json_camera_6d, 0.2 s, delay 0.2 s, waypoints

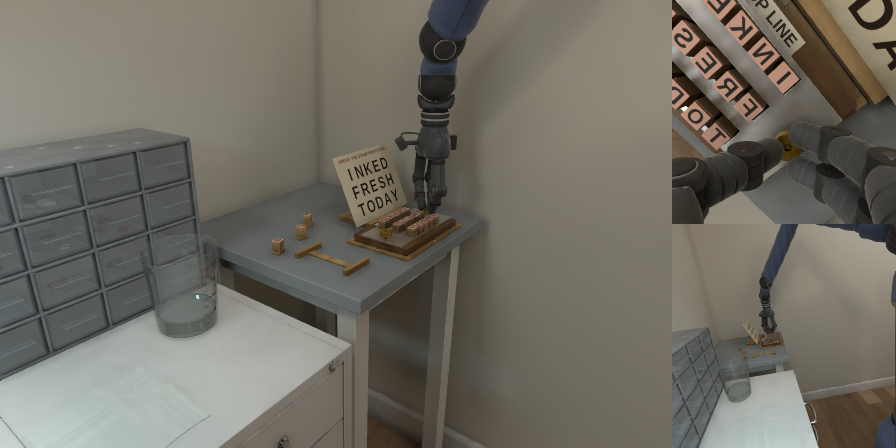R 213 -47 1109, 2 93 37, -12 -36 92, 3, tips 0 -12 174, 15 13 176, -15 14 177. Base. Camera 409, -1 -93 -36
{"arm": {"position": [0.213, -0.047, 1.109], "rotation": [-0.992, 0.062, -0.106, -0.121, -0.360, 0.925], "gripper": 0.003, "thumb": [0.000, -0.012, 0.174], "index": [0.015, 0.013, 0.176], "middle": [-0.015, 0.014, 0.177]}, "base": [0.000, 0.000, 0.000]}

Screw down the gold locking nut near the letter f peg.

{"arm": {"position": [0.213, -0.044, 1.110], "rotation": [-0.992, 0.062, -0.106, -0.121, -0.360, 0.925], "gripper": 0.006, "thumb": [0.000, -0.016, 0.175], "index": [0.015, 0.016, 0.177], "middle": [-0.015, 0.015, 0.176]}, "base": [0.000, 0.000, 0.001]}
